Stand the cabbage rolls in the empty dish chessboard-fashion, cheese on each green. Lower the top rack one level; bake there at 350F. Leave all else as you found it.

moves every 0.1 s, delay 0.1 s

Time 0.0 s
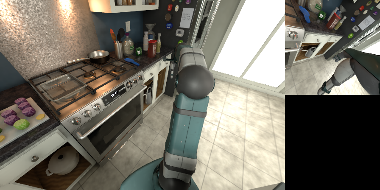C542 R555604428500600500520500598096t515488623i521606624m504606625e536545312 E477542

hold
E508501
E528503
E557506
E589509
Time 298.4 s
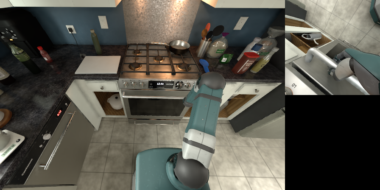C550 R607696409527515595509598482014t517538621i525567626m506566622e573580331 E500550

Rt497470502i499512499m500509503
Rt498485501i499502500
Rt499498501i499498501m500500501
Rt500505501
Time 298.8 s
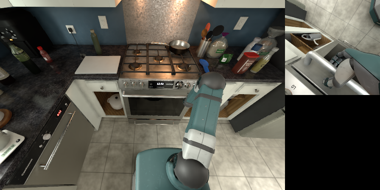C550 R607696409527515595509598482049t515512624i524578625m506575624e573580331 E500550

hold
hold
hold
R496498486
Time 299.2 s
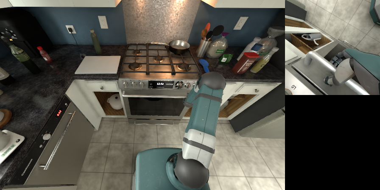C550 R607696409527515595509598482044t515517625i524577626m506576625e573580331 E500550

R492495471t500495500i500505500m500506501
R493493462500500498500
R499493460500499495500m500504500
R516492460500497488500
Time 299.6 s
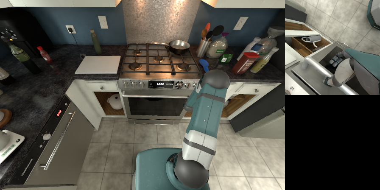C550 R604694396527514595511598482052t515514625i524581626m506581626e573575329 E500550

R533490462498495481500
R542490463496494478500
R544489463495495476500
R544489462494496476500
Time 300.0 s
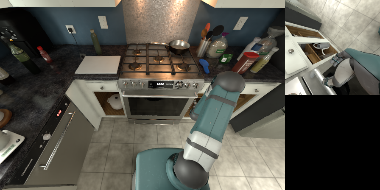C550 R617690380523511597539590480053t515513625i524581626m506581625e581572323 E500550

R544489462493497476500
R544488462491497475500
R542489461489498475500
R539488458488499476500
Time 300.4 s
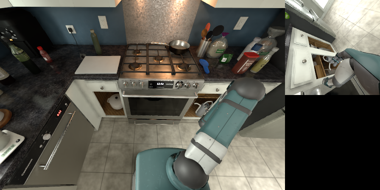C550 R636685364522515596569567474053t515513625i524581626m506581625e592572314 E500550

R535488455486499476500
R530487452484500476500
R527487451483500476500
R526487451481501477500
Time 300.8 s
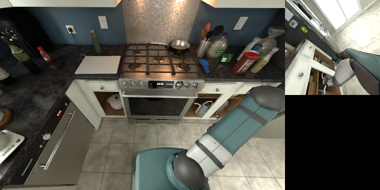C550 R650680345528527592588532464053t515513625i524581626m506581625e601572303 E500550

R525487450480502478500
R524487450479503479500
R523488451477504479500
R520487450476504480500
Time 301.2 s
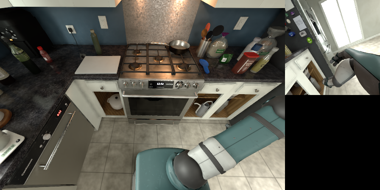C550 R662674321544545578590484458053t515513625i524581626m506581625e608570288 E500550

R516487449474505481500
R511487447473506482500
R507488447472507483500
R504488447471507484500
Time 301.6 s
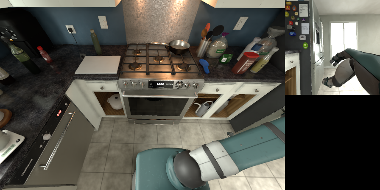C550 R667670300561556557579450464053t515513625i524581626m506581625e610569279 E500550

R503488448470508486500
R503489448470509487500
R504489449470510488500
R504491455474509490500
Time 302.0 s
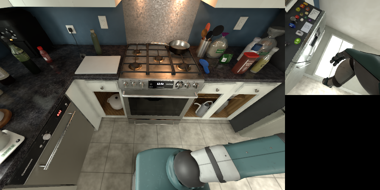C550 R670665277578559522562423484053t515513625i524581626m506581625e612568268 E500550

R503493465479508493500
R502496480488505496500
R501499492496502499500
hold
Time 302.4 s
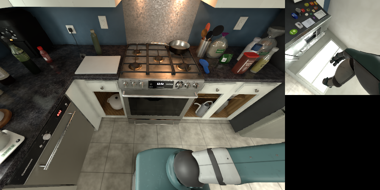C550 R671662264584554500554416499053t515513625i524581626m506581625e613568261 E500550

hold
hold
B501500505
B503500513
B506500524
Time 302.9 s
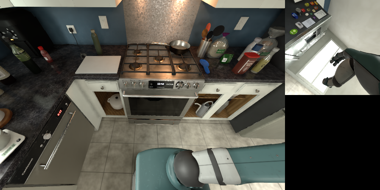C550 R671662264584555499555416499053t515513625i524581626m506581625e613568260 E500550

R499500501 B508500534
B510500543
R500500501 B512501550
B514501558
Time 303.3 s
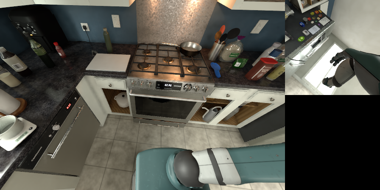C550 R671662264584555499555416499053t515513625i524581626m506581625e613568259 E500550

B516501564
B517501569
B518501574
R499500501 B519501578
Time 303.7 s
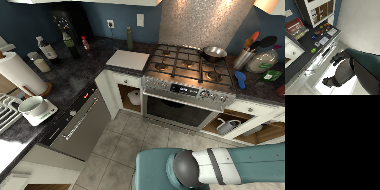C550 R671662264584555500555416499053t515513625i524581626m506581625e613568258 E500550

B519502581
R500500501500500500500 B519502582
B520502580
B520502579
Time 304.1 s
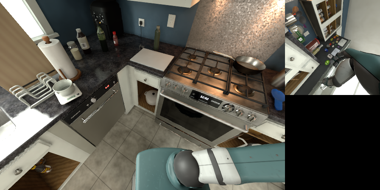C550 R671662264584555500555416499053t515513625i524581626m506581625e613568258 E500550

B519502577
B517501574
B516501569
B515501563
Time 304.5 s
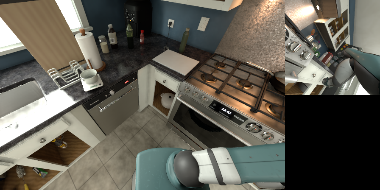C550 R671662264584555500555416499053t515513625i524581626m506581625e613568258 E500550

B514501557
B512501549
B510501541
R500499499 B508501532
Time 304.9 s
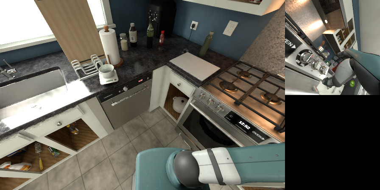C550 R671662264584555500555416500053t515513625i524581626m506581625e613568259 E500550

B505501523
B503500513
R500500499
hold
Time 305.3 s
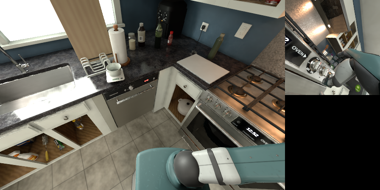C550 R671662264584555499555416499053t515513625i524581626m506581625e613568260 E500550

hold
hold
R510503505494499496500
R521505509488499492500
R527507512486499489500
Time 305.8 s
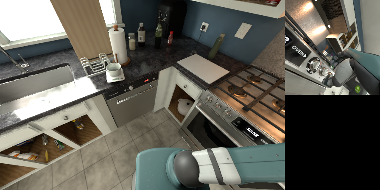C550 R673662264585553498553415502053t515513625i524581626m506581625e614570261 E500550

R527507513487499488500
R523508512493499486500
R519508511499498485500
R516508510501498490500
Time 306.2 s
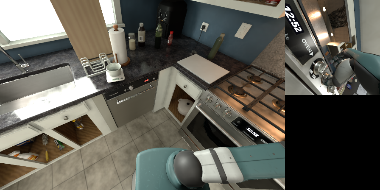C550 R684665269593536492537409518053t515513625i524581626m506581625e621582264 E500550

R513506509501498496500
R507503506
hold
hold
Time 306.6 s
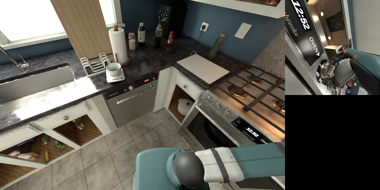C550 R690667273596527494528406518054t515513625i524581626m506581625e624590266 E500550

Rt500507500i500494500m500494500
Rt500513500i500488500m500488500
Rt500513500i500487500m500488500
Rt500511500m500489500
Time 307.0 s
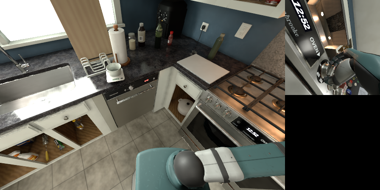C550 R690667273596527494528406518039t515520625i524574626m506574626e624590266 E500550

R501500500t501512497i499494498m500495498
Rt503526492i498488496m500489495
Rt504537485i498483494m500483492
R500500500t504536486
Rt504538486i498480495m499481493
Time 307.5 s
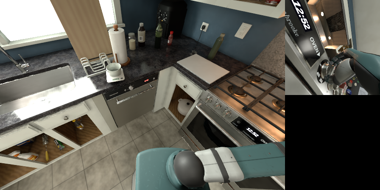C550 R690667273596527494528406518035t515522624i525571625m506572625e624590266 E500550

hold
Ri497481495
R500500500501500501500
R500499499508498505500
R501498497516496508500
R501498496522495511500
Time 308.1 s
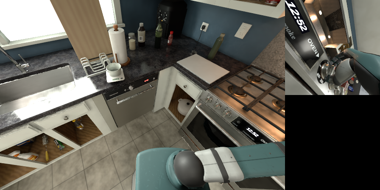C550 R690667273595532499531406511035t513521624i524570625m506572625e624589266 E500550

R501498496525495512500
R501498495527496512500t508538485
R501499496527497511500
R501499496528497511500t511538485m500484494
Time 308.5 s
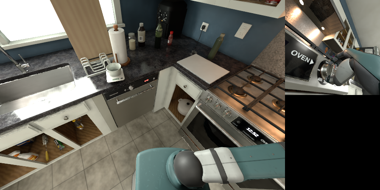C550 R690667273588543520546414479033t511522624i525570625m505570624e621582264 E500550

R500500496529498510500
R500500497529498508500
R500500497529499507500
R500501498529499507500
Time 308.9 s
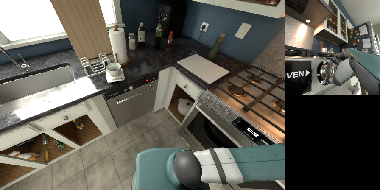C550 R690667272582540541557436449034t513522624i525571626m505570624e619579262 E500550

R500501498529500506500
R501501499530500506500
R501501499529500507500
R501501500528501511500
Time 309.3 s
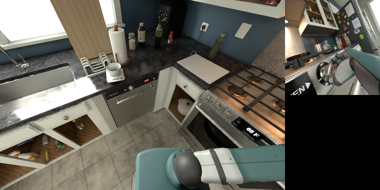C550 R690667271579526555561468428034t512521624i524570626m506570624e619578261 E500550

R501500500525502515500t510539485m500485495
R501499501520503521500
R501498502515503526500
R502497503512503528500t512541485i497484495m499487496
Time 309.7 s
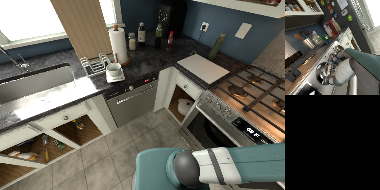C550 R690667270575526560560509421035t512519624i524568625m506568624e614570261 E500550

R502496503512504528500
R501496502513507526500
R501496502515510522500
R501498503519513516500t506542485i498484495m501488495
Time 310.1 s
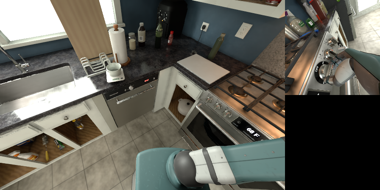C550 R690667270567543560539548421033t513518625i524568625m505565624e601555261 E500550

R500499503521517510500
R500500503522519507500
R499500503522519505500t511539486
R499501503522520504500t514538488
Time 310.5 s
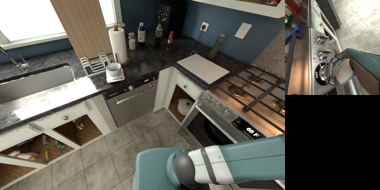C550 R690667271577535554515571432032t506520624i525567625m506567624e600554262 E500550

R499501504522520504500
R499500504521521506500t519536489i497486496
R500500504520521507500t520535489
R501500504518519506500m499487494
